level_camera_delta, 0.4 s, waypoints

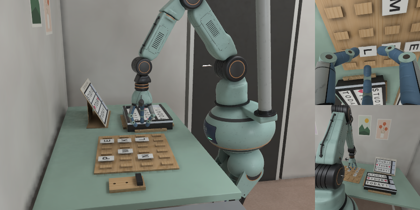R -68 429 1300, -1 100 1, -88 -1 48, 43, tips 0 -27 146, 27 15 147, -26 15 146. Base. Camera 541, 0 26 97, 100 0 0

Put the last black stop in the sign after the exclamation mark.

R503500345499464500499t500500500i500500500m500500500 B500500500
